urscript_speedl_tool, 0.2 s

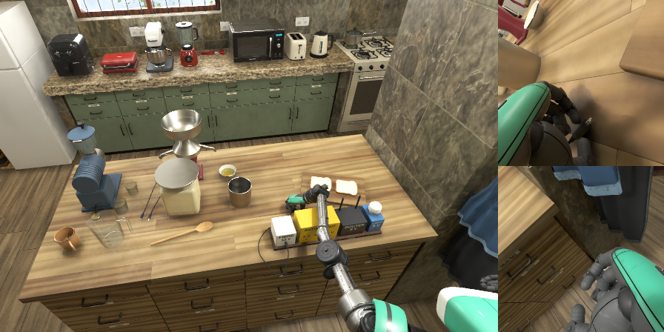R 830 1045 503, -75 62 24, 60 47 65, 10, tips 17 29 106, 17 65 108, 7 44 74, -10 40 66, -21 39 59. L 210 1172 946, -18 96 -20, 76 1 -65, 10, tips 18 -29 106, 18 -65 108, 6 -44 74, -10 -40 66, -21 -39 59. Base. Camera 1170, -1 67 74, 100 1 0

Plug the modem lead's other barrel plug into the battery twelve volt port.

speedl(in_tool([0.000, 0.000, 0.000, 0.00, 0.00, 0.00]), a=5) # right
rq_move(227) # right
set_thumb([0.000, 0.000, 0.000]) # right
set_index([0.000, 0.000, 0.000]) # right
set_middle([0.000, 0.000, 0.000]) # right
set_ring([0.000, 0.000, 0.000]) # right
set_little([0.000, 0.000, 0.000]) # right
speedl(in_tool([-0.002, 0.000, 0.000, 0.00, 0.00, 0.00]), a=5) # left
rq_move(235) # left
set_thumb([0.000, -0.018, 0.001]) # left
set_index([0.001, 0.015, -0.002]) # left
set_middle([0.000, 0.000, 0.000]) # left
set_ring([0.000, 0.000, 0.000]) # left
set_little([0.000, 0.000, 0.000]) # left
set_base([0.000, 0.000, 0.00])
